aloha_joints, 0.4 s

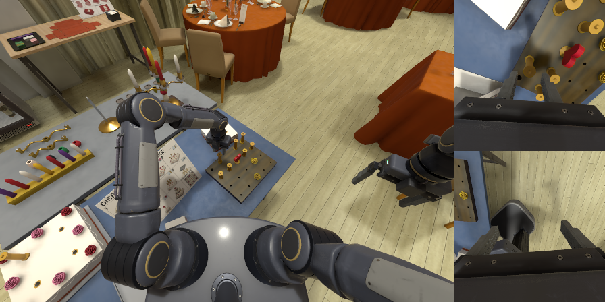R joints 13 -22 -22 114 -25 75 4, 199 -438 381, 0 0 -100, -57 -82 0, 110. L joints -9 65 15 80 -43 52 28, 526 24 114, 0 0 -100, -35 -94 0, 41. Torso joints 579. Base. Head -1 56. Camera 43 -3 829, 56 -1 -83, -3 -100 0
[-0.153, 1.127, 0.262, 1.392, -0.759, 0.904, 0.480, 0.38, 0.229, -0.382, -0.392, 1.993, -0.443, 1.315, 0.070, 1.00, 0.579, 0.000, 0.000, 0.000, -0.026, 0.977]

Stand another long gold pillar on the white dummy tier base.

[-0.147, 1.185, 0.235, 1.379, -0.777, 0.852, 0.488, 0.38, 0.229, -0.382, -0.392, 1.993, -0.443, 1.316, 0.070, 1.00, 0.579, 0.000, 0.000, 0.000, -0.026, 0.977]
